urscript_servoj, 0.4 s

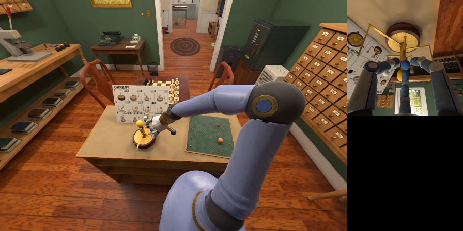R joints 26 24 63 125 8 16 -108, 418 307 178, 18 56 -81, -68 66 31, 28, tips 0 -22 146, 19 11 146, -19 11 146. Torso joints 517. Base. Camera 20 156 740, 68 4 -74, 6 -100 0
servoj([0.4578, 0.4210, 1.1017, 2.1862, 0.1381, 0.2709, -1.8919])
rq_move(205)
set_thumb([0.000, -0.022, 0.146])
set_index([0.019, 0.011, 0.146])
set_middle([-0.019, 0.011, 0.146])
set_torso([0.517])
set_base([0.000, 0.000, 0.0000])

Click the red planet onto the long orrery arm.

servoj([0.5879, 0.2781, 1.1753, 2.1140, 0.2585, 0.4611, -1.8945])
set_middle([-0.019, 0.012, 0.147])
